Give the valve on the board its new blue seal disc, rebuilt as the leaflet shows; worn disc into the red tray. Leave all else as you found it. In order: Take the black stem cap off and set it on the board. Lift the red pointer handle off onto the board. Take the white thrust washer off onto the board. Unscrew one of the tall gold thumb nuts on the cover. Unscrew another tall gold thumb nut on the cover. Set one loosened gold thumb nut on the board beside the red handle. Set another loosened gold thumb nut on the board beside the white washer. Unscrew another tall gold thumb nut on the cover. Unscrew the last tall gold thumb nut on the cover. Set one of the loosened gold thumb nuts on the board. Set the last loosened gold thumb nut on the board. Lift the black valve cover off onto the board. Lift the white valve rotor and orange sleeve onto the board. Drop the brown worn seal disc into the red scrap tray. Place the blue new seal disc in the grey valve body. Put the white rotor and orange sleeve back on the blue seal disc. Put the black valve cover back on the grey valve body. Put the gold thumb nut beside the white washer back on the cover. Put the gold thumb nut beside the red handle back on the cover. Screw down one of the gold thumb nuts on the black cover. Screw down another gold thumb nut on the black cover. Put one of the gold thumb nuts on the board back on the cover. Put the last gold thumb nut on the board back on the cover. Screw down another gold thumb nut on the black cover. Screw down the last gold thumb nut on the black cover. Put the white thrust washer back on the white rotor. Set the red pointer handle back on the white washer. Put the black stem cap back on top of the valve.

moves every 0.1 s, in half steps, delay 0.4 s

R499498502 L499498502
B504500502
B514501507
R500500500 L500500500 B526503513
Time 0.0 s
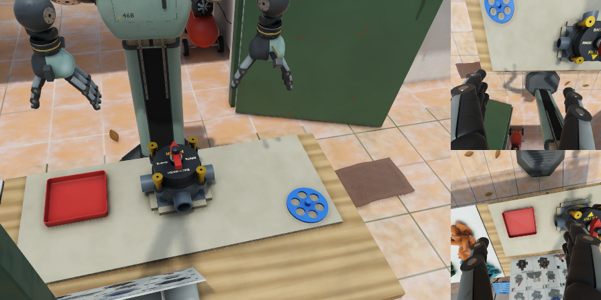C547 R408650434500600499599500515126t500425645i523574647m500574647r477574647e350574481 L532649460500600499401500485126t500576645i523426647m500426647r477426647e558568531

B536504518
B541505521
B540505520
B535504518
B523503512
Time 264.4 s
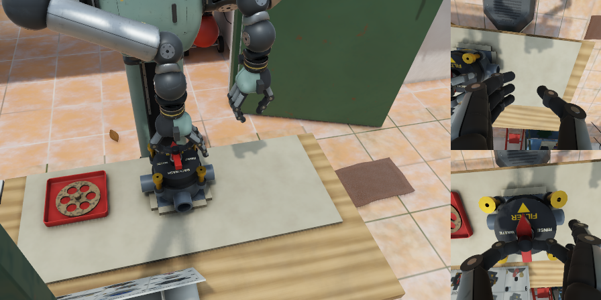C547 R475686426501600501597499523016t500482628i523578645m500515630r477578645e405588437 L525666449500600500596500526038t500528645i523473647m500473647r477473646e570576506

Rt500506497m500489495
Rt500499500m500499500
Rm500501500
Rt500499499
Rt500499499m500500499
Rt500497499m500502499
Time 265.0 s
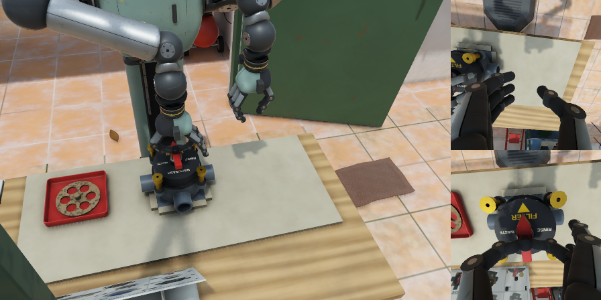C547 R475686426501600501597499523016t500482629i523578645m500515631r477578645e405588437 L525666450500600500596500526038t500528645i523473647m500473647r477473646e570576506

R497496500t500494500i500508496m500507499r500508496
R496490502t500491500i500514492m500510499r500513493e499492504
R496480502t500490501i500517490m500511500r500514492e499486507
R495464503t500490502i500513491m500510501r500513492e495480509
R487450502i500511491r500510493e487474512
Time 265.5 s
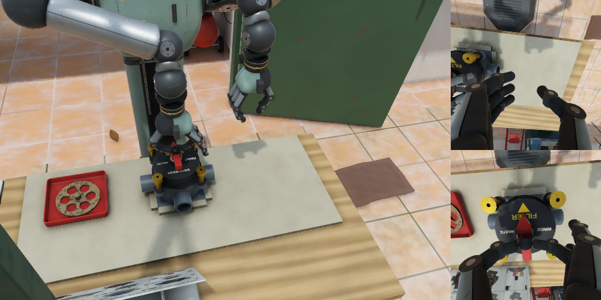C547 R475685426501600501597499523022t500478628i523578645m500518631r477578644e405588437 L525666450500600500596500526038t500528645i523473647m500473647r477473646e570576506

R465448504i500508494m500504501r500509493
R439450505r500506495
R408456504i500503498e419466516
R388464506499500502500r500502498e405458529
R386470506e403468532
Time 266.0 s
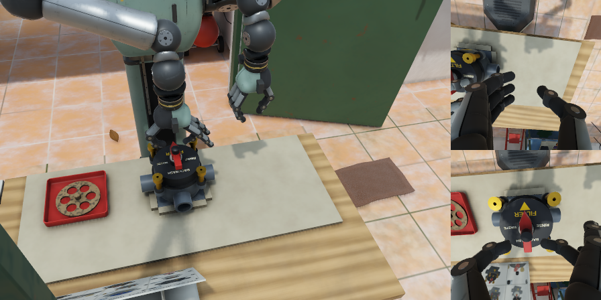C547 R474678426501600501597499523046t500467630i523596634m500531631r477596635e403583439 L525666450500600500596500526038t500528645i523473647m500473647r477473646e570576506

R398474506e412486527
R424480505
R452488503
R479494503
R495498503
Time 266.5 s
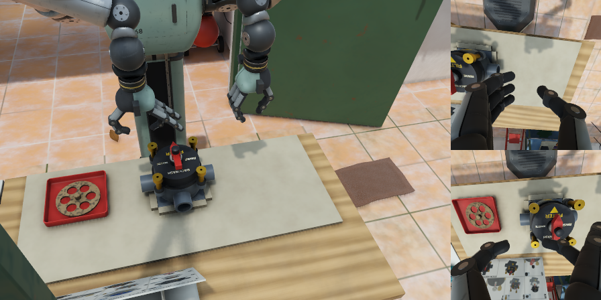C547 R450667427501600499597499524050t500465630i523602629m500533632r477602630e380574445 L525666450500600500596500526038t500528645i523473647m500473647r477473646e570576506

hold
hold
hold
R499498502
hold
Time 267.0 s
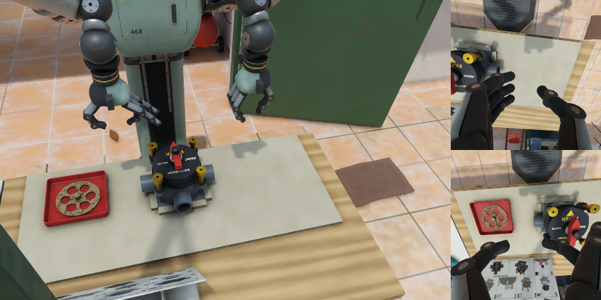C547 R438664428501600500597499524050t500465630i523602629m500533632r477602629e369573449 L525666449500600500596500526038t500528645i523473647m500473647r477473646e570576506

L499498502
hold
hold
hold
hold
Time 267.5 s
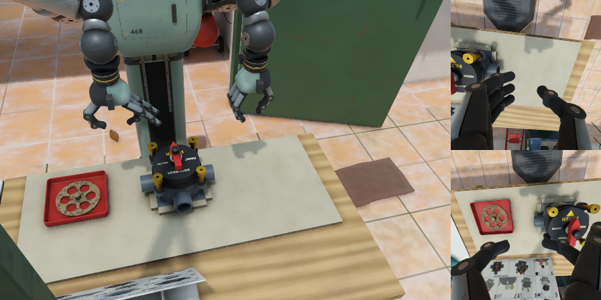C547 R438664428500600500597500524050t500465630i523602629m500533632r477602629e369573449 L525666450500600500596500526038t500528645i523473647m500473647r477473646e570576506

hold
hold
hold
hold
hold
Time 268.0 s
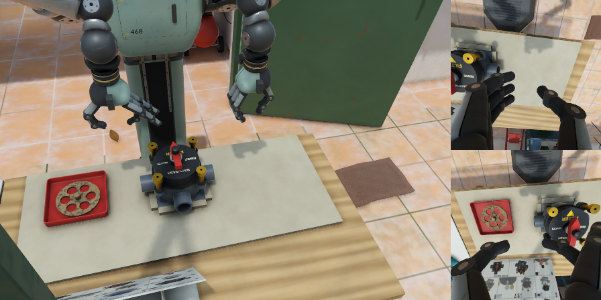C547 R438664428500600500597500524050t500465630i523602629m500533632r477602629e369573449 L525666449500600500596500526038t500528645i523473647m500473647r477473646e569576506

done
